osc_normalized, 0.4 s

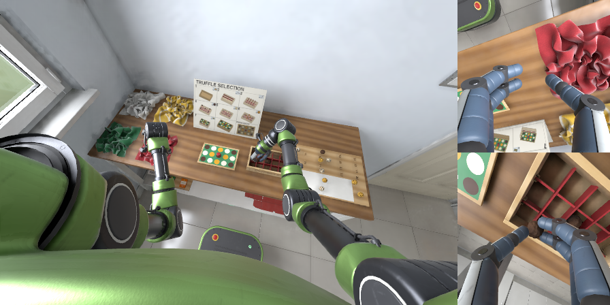R 547 -38 888, -8 11 -99, 61 -78 -14, 13, tips 0 -15 145, 12 14 146, -12 15 146. L 452 451 942, 0 0 -100, 39 92 0, 32, tips 0 25 145, 12 -24 146, -12 -24 147. Base. Camera 98 17 1709, 48 11 -87, 23 -97 0

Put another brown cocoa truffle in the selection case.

[-0.026, 0.058, -0.048, -0.008, -0.006, 0.092, 1.00, 0.000, 0.000, 0.000, 0.000, 0.000, 0.000, 0.000, 0.000, 0.000, 0.000, 0.002, -0.001, 0.000, 0.000, 0.000, 0.49, 0.000, 0.000, 0.000, 0.000, 0.000, 0.000, 0.000, 0.000, 0.000, 0.000, 0.000, 0.000]
